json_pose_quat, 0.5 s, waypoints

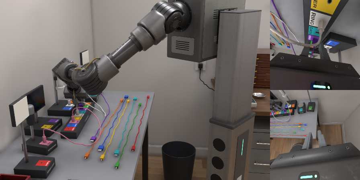R 539 -270 347, 45 54 -71, 77 -64 0, 20. L 543 379 79, 38 -43 -82, 75 66 0, 30. Base. Camera -720 1202 625, 68 -66 -31, -70 -71 -2
{"right": {"position": [0.539, -0.270, 0.347], "rotation": [0.162, -0.836, -0.392, -0.347], "gripper": 0.020}, "left": {"position": [0.543, 0.379, 0.079], "rotation": [0.275, 0.393, 0.869, -0.123], "gripper": 0.030}, "base": [0.000, 0.000, 0.000]}

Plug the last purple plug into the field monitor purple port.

{"left": {"position": [0.508, 0.419, 0.180], "rotation": [0.345, 0.383, 0.842, -0.157]}, "base": [0.000, 0.000, -0.001]}
